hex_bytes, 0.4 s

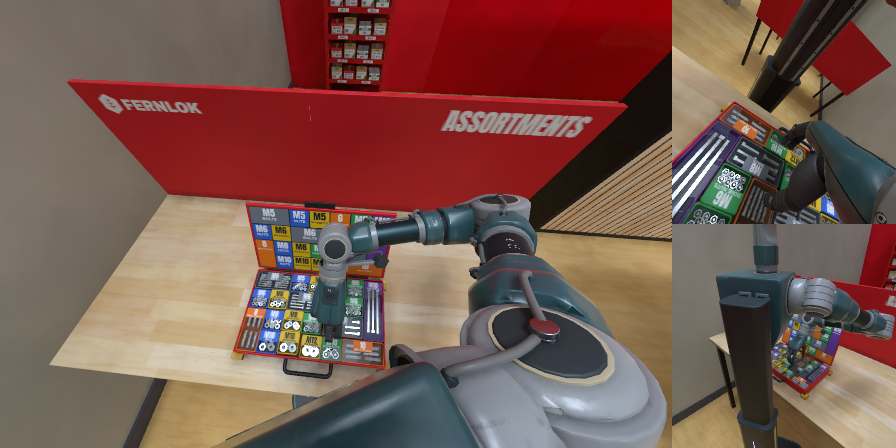R 0 607 135, 1 100 1, -14 1 -99, 73, tips 15 3 124, 24 91 125, 7 91 126, -10 40 61, -22 40 56. Base. Head -20 55. Camera 711, 0 82 57, 100 0 0

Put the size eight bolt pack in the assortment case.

59D6C65397EF802CDD3AE8008008008008008008008008008017FB80F7FC80081B800800800800800
